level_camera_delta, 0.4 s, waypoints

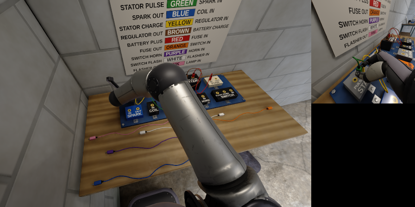R -138 503 513, -37 65 66, 88 1 48, 3, tips 13 28 104, 13 49 105, 6 38 53, -8 36 47. Base. Head -14 52. Camera 613, 0 78 62, 100 0 0

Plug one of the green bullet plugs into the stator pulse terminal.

R494506518501500500497t502507498i501493497m500500500r500500501 B500500500
